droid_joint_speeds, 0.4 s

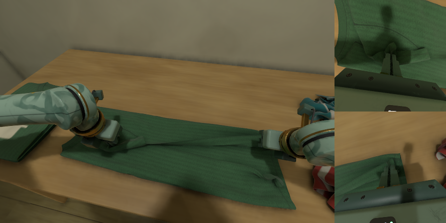R joints 70 60 -70 132 71 -98 100, 504 -243 829, 53 0 -85, -1 -100 0, 4. L joints 79 64 -75 142 103 -112 112, 397 240 839, 20 1 -98, 1 -100 -1, 3. Torso joints 213. Base. Head 12 48. Camera 200 16 1245, 66 14 -74, 21 -98 0

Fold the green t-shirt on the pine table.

[0.07, -0.04, 0.03, -0.07, 0.10, -0.04, -0.04, 1.00, 0.17, -0.04, 0.07, -0.10, 0.18, -0.07, -0.04, 0.95, 0.000, 0.000, 0.000, 0.000, 0.00, 0.00]
